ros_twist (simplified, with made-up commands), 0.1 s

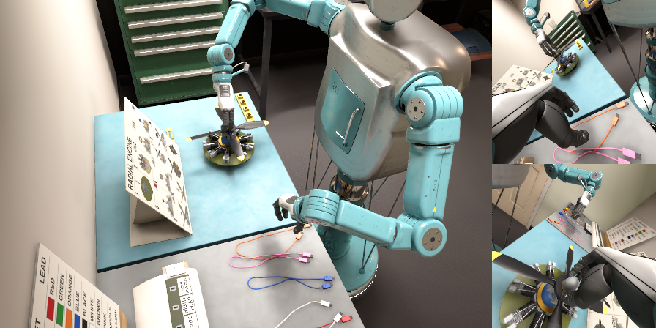R 430 -184 143, 1 2 -100, 21 98 2, 29, tips 15 25 125, 21 68 125, 4 69 125. L 371 240 113, 0 0 -100, -26 97 0, 40, tips 15 -19 124, 21 -74 126, 4 -74 125. Base. Camera 676 766 962, -22 -66 -72, -95 30 2

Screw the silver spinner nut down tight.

right_twist: {linear: {x: 0.002, y: -0.003, z: 0.000}, angular: {x: -0.02, y: 0.01, z: 1.71}}
right_gripper: {position: 0.028}
right_thumb: {thumb_x: 0.000, thumb_y: 0.000, thumb_z: 0.000}
right_index: {index_x: 0.000, index_y: 0.000, index_z: 0.000}
right_middle: {middle_x: 0.000, middle_y: 0.000, middle_z: 0.000}
left_twist: {linear: {x: 0.000, y: 0.000, z: 0.000}, angular: {x: 0.00, y: 0.00, z: 0.00}}
left_gripper: {position: 0.040}
left_thumb: {thumb_x: 0.000, thumb_y: 0.000, thumb_z: 0.000}
left_index: {index_x: 0.000, index_y: 0.000, index_z: 0.000}
left_middle: {middle_x: 0.000, middle_y: 0.000, middle_z: 0.000}
cmd_vel: {linear: {x: 0.000, y: 0.000}, angular: {z: 0.00}}
